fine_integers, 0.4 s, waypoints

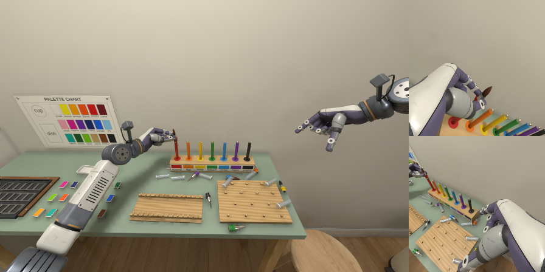R 587 -330 261, -25 56 -79, 95 31 -9, 72, tips 15 -12 123, 15 106 124, 6 44 74, -10 40 66, -21 39 60. L 727 138 170, 30 -92 -27, -95 -30 -3, 1, tips 17 -36 124, 16 -58 125, 7 -45 62, -10 -43 56, -22 -41 51. Base. Camera 138 1 558, 84 1 -55, 1 -100 0
58667,-33010,26080,-15156,-20226,-4187,7196,1515,-1231,12299,1537,10554,12377,609,4376,7410,-970,3991,6624,-2144,3906,5995,72650,13760,17001,16503,-12363,12843,52,1701,-3604,12411,1577,-5826,12514,658,-4485,6222,-980,-4277,5604,-2169,-4146,5088,0,0,0

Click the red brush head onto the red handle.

58744,-33022,26054,-15153,-20220,-4182,7187,1492,-1200,12307,1544,10566,12407,599,4339,7472,-975,3991,6609,-2127,3907,5990,72826,13584,17209,17358,-12713,12093,0,1327,-4403,12108,1774,-4932,12220,654,-4488,6214,-994,-4290,5571,-2137,-4149,5093,-14,1,0
